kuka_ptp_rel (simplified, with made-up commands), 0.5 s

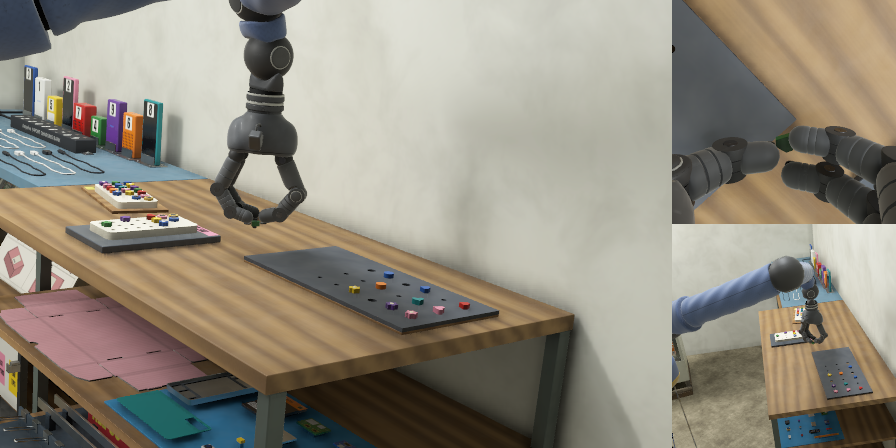R joints -11 112 -3 109 -70 16 42, 553 -696 67, 0 0 -100, 32 95 0, 4, tips 0 -15 159, 15 13 161, -15 9 159. Torso joints 613. Base. Camera -1001 -502 429, 95 -20 -22, -18 -98 9

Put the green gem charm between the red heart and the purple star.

PTP_REL {A1 -16.24, A2 8.68, A3 13.12, A4 0.87, A5 7.71, A6 2.51, A7 19.57}
GRIP(0.4)
SET_torso({t1 -1.8})
